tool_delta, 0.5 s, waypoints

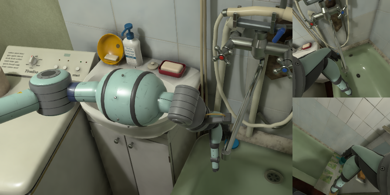R -354 516 89, 0 100 0, 89 0 -45, 96, tips 15 -12 123, 21 106 124, 4 106 125, -13 107 122. L 93 733 567, 16 95 -28, -35 -21 -91, 96, tips 15 12 123, 21 -105 124, 4 -106 125, -13 -107 122. Camera 1740, -8 69 72, 99 12 0

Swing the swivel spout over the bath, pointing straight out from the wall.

R500500500 L492531441t500500500i500500500
